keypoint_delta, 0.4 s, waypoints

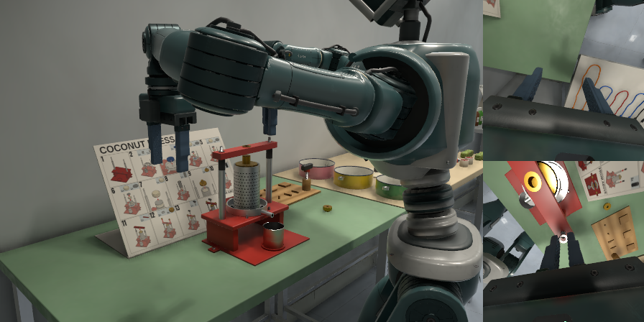R 77 196 1166, 0 100 0, -50 0 87, 14. L -133 183 755, 0 100 0, 70 0 -71, 70. Base. Camera 485, 0 24 97, 100 0 0

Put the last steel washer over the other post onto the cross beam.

R500505500498499504502499496 L500500500 B500500500
